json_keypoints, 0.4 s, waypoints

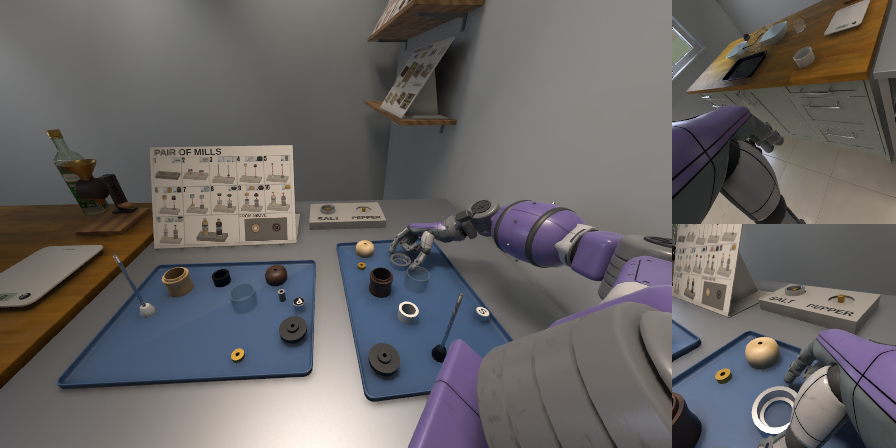R 324 -591 926, 26 59 -77, 92 -40 0, 44, tips 15 6 124, 15 87 125, 6 44 74, -10 40 66. L 328 498 1136, 0 0 -100, -100 0 0, 96, tips 15 12 123, 21 -106 124, 4 -106 125, -13 -107 122. Base. Head -52 31. Camera 140 -71 1343, 53 -67 -51, -78 -62 0
{"right": {"points": [293.6, -661.6, 1018.2, 295.0, -578.2, 926.1, 353.9, -603.8, 926.3], "thumb": [15.1, 6.1, 124.3], "index": [15.2, 87.0, 125.4], "middle": [6.2, 43.7, 73.9], "ring": [-10.0, 40.0, 65.9]}, "left": {"points": [327.8, 498.0, 1255.9, 269.8, 497.9, 1135.9, 385.8, 497.8, 1135.9], "thumb": [15.0, 12.0, 123.1], "index": [21.1, -105.7, 124.2], "middle": [4.0, -106.2, 125.3], "ring": [-12.6, -106.9, 121.5]}, "base": [0.0, 0.0, 0.000], "head": [-0.900, 0.539]}

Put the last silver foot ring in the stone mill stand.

{"right": {"points": [294.9, -659.8, 1016.1, 298.7, -577.5, 924.0, 352.9, -601.1, 924.1], "thumb": [15.1, 12.1, 124.3], "index": [15.2, 81.0, 125.4], "middle": [6.2, 43.7, 74.0], "ring": [-10.0, 39.8, 65.8]}, "head": [-0.898, 0.539]}
